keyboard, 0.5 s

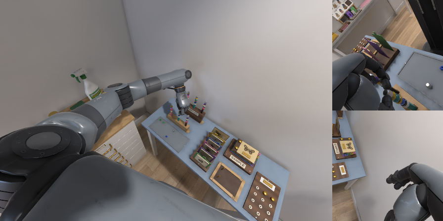R 708 197 -139, 1 96 -28, 13 28 95, 96, tips 17 -13 122, 29 106 123, 6 107 125, -18 107 121. L 93 601 449, 1 100 1, -42 0 91, 2, tips 17 -33 107, 25 -57 109, 6 -45 63, -13 -42 57. Base. Head 22 53. Camera 1559, 0 80 60, 100 0 0

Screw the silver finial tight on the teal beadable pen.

L> d1 w3 q6 z4 thumb -1 9 3 index 0 -10 4
